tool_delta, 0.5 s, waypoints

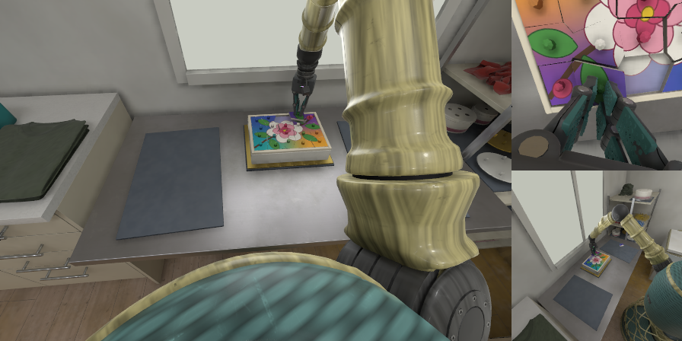R 184 535 787, 0 100 0, -94 0 35, 11. Base. Head -32 50. Camera 1429, 0 77 64, 100 0 0

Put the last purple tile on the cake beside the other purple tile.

R499497509500500500497 B500500500
